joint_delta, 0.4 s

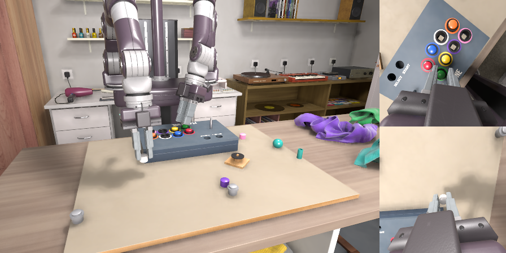R joints -5 34 23 77 0 38 -1, 559 -148 72, 15 1 -99, 11 -99 0, 19. L joints -22 -2 45 106 44 20 -84, 374 7 90, 15 -32 -93, -91 -42 0, 26. Torso joints 686. Base. Camera 1133 -192 353, -90 26 -34, 28 96 0

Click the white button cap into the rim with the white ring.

R452388528608500484499481 L501502516491513495484481 B500500500
